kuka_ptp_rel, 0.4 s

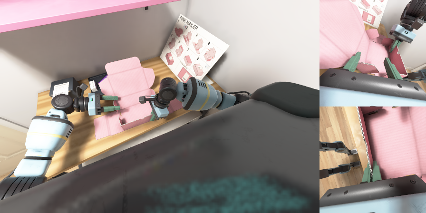R joints 60 36 -58 112 62 -82 151, 409 -92 828, 1 37 -93, 100 0 1, 3. L joints 58 21 -35 72 101 -74 113, 536 54 879, -6 -93 -37, -98 0 17, 68. Torso joints 454. Base. Camera 149 -27 1355, 50 -21 -84, -38 -92 0

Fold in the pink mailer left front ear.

R: PTP_REL {A1 0.05, A2 -0.03, A3 0.02, A4 -0.09, A5 0.05, A6 -0.01, A7 -0.06}
R: GRIP(3.3)
L: PTP_REL {A1 -5.10, A2 2.87, A3 0.45, A4 8.60, A5 -0.67, A6 2.24, A7 2.94}
